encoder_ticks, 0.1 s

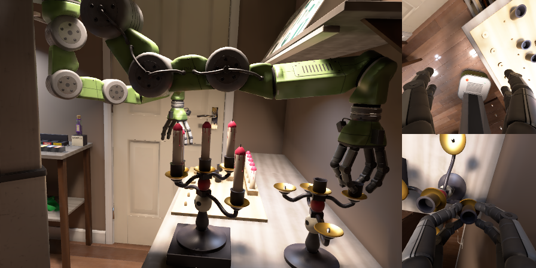R joints 48 38 46 14 41 -120 26, 475 -632 1010, 1 -1 -100, 84 -54 1, 22, tips 18 -19 147, 18 19 146, -18 19 147, -18 -19 147. L joints -2 -4 75 33 133 130 -125, 546 180 966, 0 0 -100, 17 -99 0, 126, tips 18 74 147, 18 -74 147, -18 -74 147, -18 74 147. Torso joints 783. Base. Camera -201 -861 1217, 64 75 -17, 76 -65 4
2592,2479,2573,2209,2518,678,2341,22,18,-19,147,18,19,146,-18,19,147,-18,-19,147,2025,2002,2900,2422,3557,3532,622,126,18,74,147,18,-74,147,-18,-74,147,-18,74,147,783,0,0,2048

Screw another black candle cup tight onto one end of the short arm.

2594,2480,2540,2260,2539,647,2023,22,18,-19,147,18,19,147,-18,19,146,-18,-19,147,2025,2003,2900,2422,3557,3532,622,126,18,74,147,18,-74,147,-18,-74,147,-18,74,147,783,0,0,2048
